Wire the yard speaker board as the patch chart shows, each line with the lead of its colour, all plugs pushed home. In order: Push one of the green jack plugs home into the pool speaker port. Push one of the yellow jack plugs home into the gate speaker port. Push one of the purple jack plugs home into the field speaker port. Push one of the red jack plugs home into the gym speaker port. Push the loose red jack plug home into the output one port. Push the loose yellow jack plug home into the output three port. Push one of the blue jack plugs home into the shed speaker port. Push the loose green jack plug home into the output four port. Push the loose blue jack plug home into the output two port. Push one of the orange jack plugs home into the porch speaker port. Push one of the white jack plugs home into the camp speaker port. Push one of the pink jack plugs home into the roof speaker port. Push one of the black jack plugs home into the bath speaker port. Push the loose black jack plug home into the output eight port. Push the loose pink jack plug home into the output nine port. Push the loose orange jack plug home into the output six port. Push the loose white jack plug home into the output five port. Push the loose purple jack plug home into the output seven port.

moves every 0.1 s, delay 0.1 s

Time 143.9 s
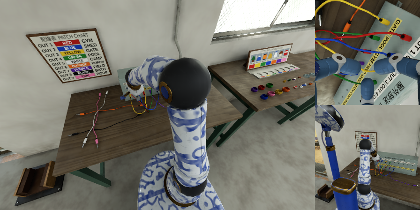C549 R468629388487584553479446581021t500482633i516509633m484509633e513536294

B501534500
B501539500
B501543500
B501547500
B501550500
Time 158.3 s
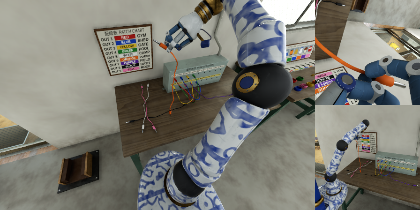C549 R511552368430571491429430490014t500528600i508501630m492501630e556540299

hold
hold
hold
hold
hold
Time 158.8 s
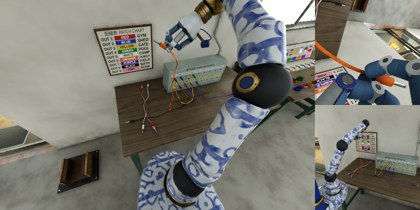C549 R511552368430571491429430490014t500528600i508501630m492501630e556540299

hold
hold
hold
hold
hold
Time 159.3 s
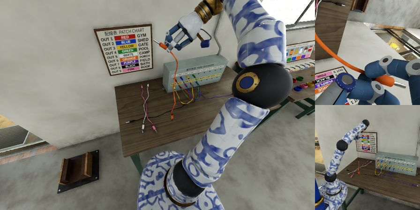C549 R511552368430571491429430490014t500528600i508501630m492501630e556540299

hold
hold
hold
B500499500
B500494500
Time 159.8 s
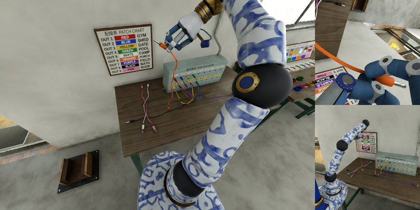C549 R511552368430571491429430490014t500528600i508501630m492501630e556540299

B500487500
B500479500
B500472501
B500465501
B500460501
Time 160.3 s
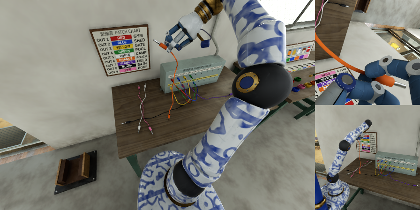C549 R511552368430571491429430490014t500528600i508501630m492501630e558540299

B500455500
B500451501
B500448501
B500446501
B500445501
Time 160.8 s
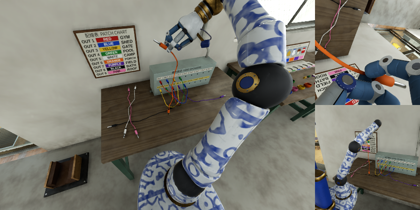C549 R511552368430571491429430490014t500528600i508501630m492501630e559540300

B500444501
B500446501
B500448501
B499451500
B499455500
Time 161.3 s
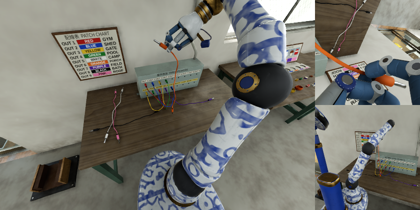C549 R511552368430571491430430490014t500528600i508501630m492501630e556540299

B500460501
B500466501
B500472500
B500479500
B500486500
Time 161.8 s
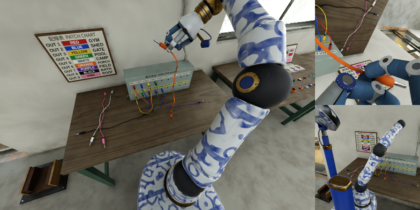C549 R511552368430571491430430490014t500528600i508501630m492501630e556540299

hold
hold
hold
hold
hold
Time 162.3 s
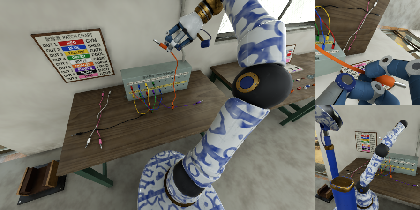C549 R511552368430571491429430490014t500528600i508501630m492501630e556540299

hold
hold
R498503490
R496506479
R494508470
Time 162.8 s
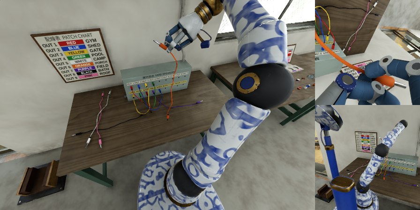C549 R511553364430571491430430490014t500528600i508501630m492501630e553537292

R493510467
R493513469499501500500
R494516475498501500500e423491484
R496518484498501500500e433499497
R501522494499503500500e464502499
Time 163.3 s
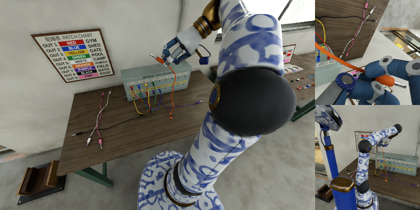C549 R508560350430571493430429492014t500528600i508501630m492501630e523531279

R508527504500505499500
R514527516500506499500
R519525525500509498500
R526521531500512497500
R529519535501513496500
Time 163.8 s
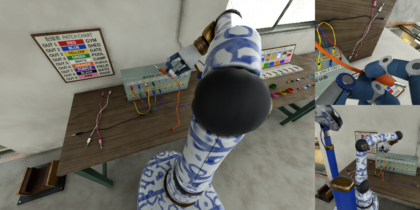C549 R514574357430571501429430502014t500528600i508501630m492501630e537531279

R530519537501513496500
R529520537501514496500
R528522536501515496500
R528524535500516495500
R527527535499517495500
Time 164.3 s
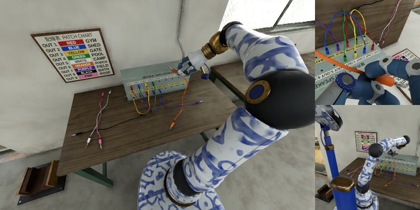C549 R530586377437576517427435520014t500528600i508501630m492501630e556537287

R526529534499517495500
R525532532499518494500
R524534531499518494500
R523535530498518494500i490499493
R523536529498518495500t500500501
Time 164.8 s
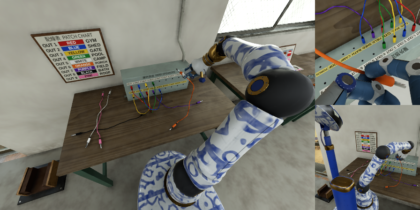C549 R543604394452582531432443545014t500528600i508501630m492501630e562542297

R521538527498518495500
R520539525497517495500t500500502i489499493
R519540523497516496500
R517541521497514496500
R516542518497513496500
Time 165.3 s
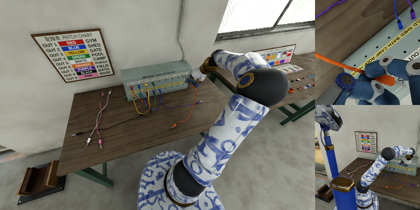C549 R554627408468587537445451568014t500528602i508501630m492501630e565549309

R515543517497513497500
R514544515497512497500
R513544515497512497500
R513543515497512497500
R512541517498511497500
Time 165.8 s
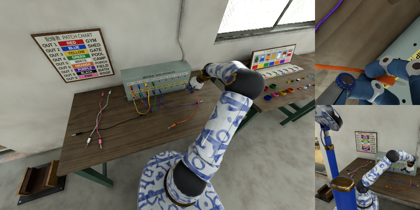C549 R562651416481591536459459581014t500528602i508501630m492501630e565559322

R507535521498509498500
R502525524499506499500
R498515523500503499500
R496507518
R497502509
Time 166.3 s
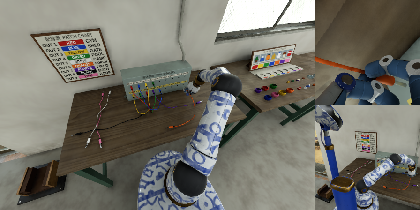C549 R564666427486593535467463587014t500528602i508501630m492501630e562571334

R499500503
hold
hold
hold
R499497502497501499500
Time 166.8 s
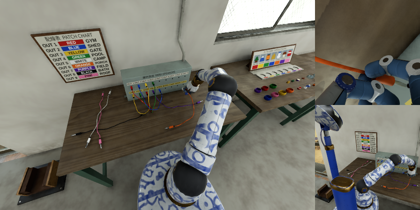C549 R563666429487593535467462587014t500528602i508501630m492501630e562571334

R498495504494502498500
R497495505492503497500
R497494505492503497500
R497495505492502497500
R498497505493502498500
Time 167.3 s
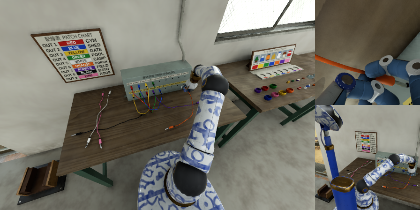C549 R562664431491596526469473591014t500528602i508501630m492501630e556574339

R499500507
R501503507
R501503507
R500502506
R499501506
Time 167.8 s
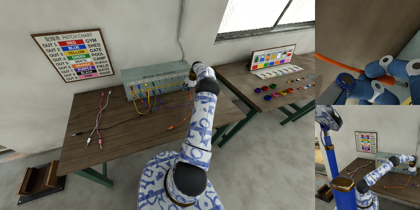C549 R562665434493598520470479593014t500528602i508501630m492501630e553582344

R498498505
hold
R499499501
hold
hold
